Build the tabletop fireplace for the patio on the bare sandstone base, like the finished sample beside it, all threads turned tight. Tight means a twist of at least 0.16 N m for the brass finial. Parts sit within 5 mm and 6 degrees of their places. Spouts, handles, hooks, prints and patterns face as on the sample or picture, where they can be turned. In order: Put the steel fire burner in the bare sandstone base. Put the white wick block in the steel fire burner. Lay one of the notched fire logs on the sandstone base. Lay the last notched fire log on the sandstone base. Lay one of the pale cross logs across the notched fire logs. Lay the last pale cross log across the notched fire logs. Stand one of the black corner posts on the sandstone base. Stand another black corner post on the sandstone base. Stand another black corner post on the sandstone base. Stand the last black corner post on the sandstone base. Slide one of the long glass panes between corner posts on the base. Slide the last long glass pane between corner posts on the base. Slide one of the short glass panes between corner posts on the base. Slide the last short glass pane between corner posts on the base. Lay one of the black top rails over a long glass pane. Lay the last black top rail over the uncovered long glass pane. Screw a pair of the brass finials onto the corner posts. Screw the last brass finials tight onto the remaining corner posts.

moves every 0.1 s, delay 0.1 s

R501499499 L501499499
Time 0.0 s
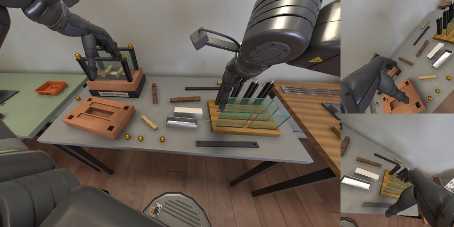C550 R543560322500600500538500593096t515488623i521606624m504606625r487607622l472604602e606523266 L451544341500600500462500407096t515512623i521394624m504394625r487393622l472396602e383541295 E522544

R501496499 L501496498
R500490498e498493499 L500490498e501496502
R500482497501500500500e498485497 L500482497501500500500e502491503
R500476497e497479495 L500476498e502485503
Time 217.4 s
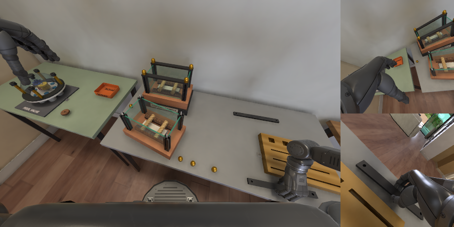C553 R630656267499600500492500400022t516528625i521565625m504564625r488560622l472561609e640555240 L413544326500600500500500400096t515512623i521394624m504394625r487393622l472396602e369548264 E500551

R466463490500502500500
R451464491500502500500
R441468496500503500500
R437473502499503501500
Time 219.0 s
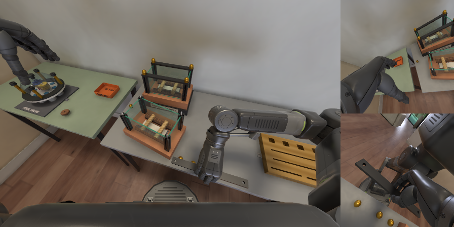C553 R535619278498600500476500403021t515528624i521565625m504564625r488558622l472561609e617569290 L413544326500600500500500400096t515512623i521394624m504394625r487393622l472396602e369548263 E500551

R437481523500504502500e445499539
R438480525500504502500e444495534
R441478527500504501500e445491528
R444477531500504501500e447488523
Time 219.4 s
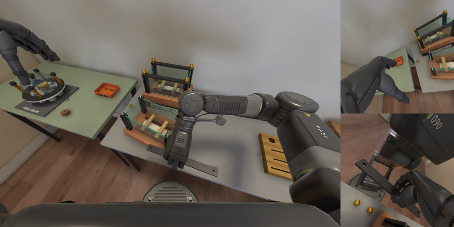C553 R506611289497600500470499405021t515528624i521565625m504564625r488558622l472561609e588568310 L413544326500600500500500400096t515512623i521394624m504394625r487393622l472396602e370548263 E500551

R447475535500504502500
R453474540501504502500
R457473545501504501500
R462479546500504501500
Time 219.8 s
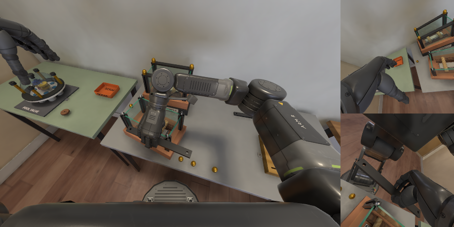C553 R485601305496600499464498407021t515528624i521565625m504564625r488558622l472561609e568562316 L413544326500600500500500400096t515512623i521394624m504394625r487393622l472396602e370548264 E500551

R465489546500504501500e457487503
R473502539501503501500e465493500
R482513529501502501500e473497499
R491515518501502501500e485500499
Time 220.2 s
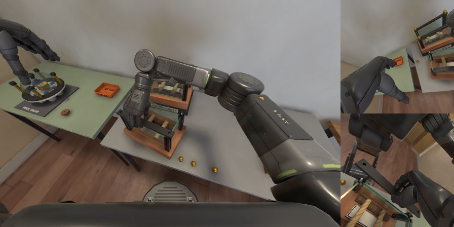C553 R474600320495600499461497408021t515528624i521565625m504564625r488558622l472561609e555559317 L413544326500600500500500400096t515512623i521394624m504394625r487393622l472396602e370548263 E500551

R498508508
hold
hold
hold
